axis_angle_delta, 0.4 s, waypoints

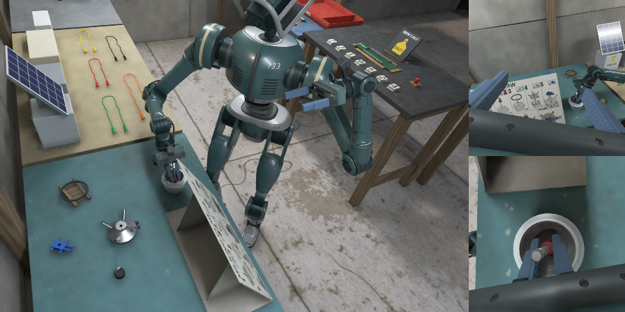R 457 -140 47, 26 42 -87, 87 -50 1, 17. L 351 198 466, 64 -74 -21, -76 -56 -33, 110. Base. Camera 1155 282 983, -69 -20 -70, -39 91 12

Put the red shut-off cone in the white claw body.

right gripper: 3.2
left position: 0.0 0.0 0.0
base: 0.0 0.0 0.0
